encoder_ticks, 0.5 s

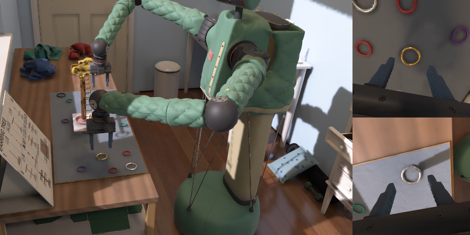R joints 110 54 -125 117 92 -68 -31, 682 -282 65, 0 0 -100, -100 0 0, 62. L joints 94 56 -104 106 89 -78 -40, 760 319 67, 0 0 -100, 100 0 0, 62. Torso joints 617. Base. Camera 933 1677 973, -30 -82 -49, -95 30 8
3296,2662,628,3376,3092,1277,1699,62,3116,2682,860,3249,3059,1159,1591,62,617,0,0,2048

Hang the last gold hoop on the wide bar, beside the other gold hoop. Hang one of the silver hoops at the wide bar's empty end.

3249,2657,644,3366,3059,1282,1709,62,3100,2676,842,3242,3044,1187,1587,62,618,0,0,2048
